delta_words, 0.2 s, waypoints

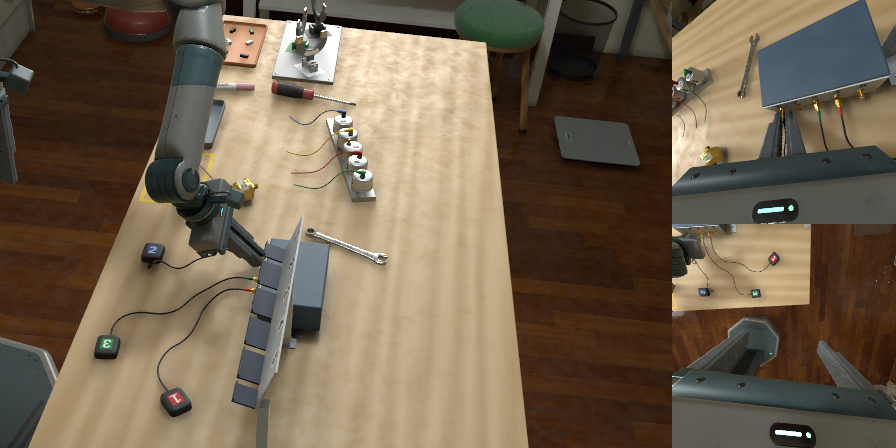R -402 746 928, 0 100 0, -27 0 -96, 128. L -61 1103 1265, 52 81 26, -8 35 -94, 7. Camera 1136, 5 63 78, 100 -8 0

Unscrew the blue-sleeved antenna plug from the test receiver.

R right 0 tipaway 0 L left 1 tipnear 23 tipleft 2 close 7
